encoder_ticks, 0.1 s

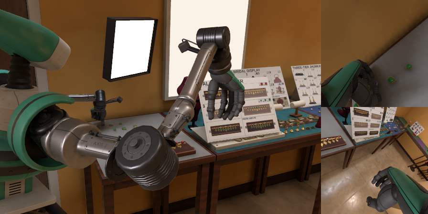R joints 126 85 -78 99 -88 102 -166, 419 -442 338, -19 0 -98, 98 0 -19, 36, tips 15 21 124, 21 72 125, 4 72 125, -12 73 122, -27 75 109. L joints 68 54 -66 84 32 -88 94, 594 419 10, 4 6 -100, -42 -90 -7, 12, tips 17 -28 106, 17 -66 108, 7 -44 74, -10 -40 66, -22 -39 60. Torso joints 220. Base. Camera -219 -862 600, 67 67 -31, 71 -70 2
3479,3016,1157,3180,1049,3211,163,36,15,21,124,21,72,125,4,72,125,-12,73,122,-27,75,109,2819,2664,1298,3008,2408,1043,3118,12,17,-28,106,17,-66,108,7,-44,74,-10,-40,66,-22,-39,60,220,0,0,2048

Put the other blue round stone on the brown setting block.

3479,3016,1157,3180,1049,3211,163,36,15,20,124,21,73,125,5,72,125,-12,73,122,-27,75,109,2810,2659,1296,2999,2402,1053,3123,12,17,-28,106,17,-66,108,6,-44,74,-10,-40,66,-21,-39,60,220,0,0,2048
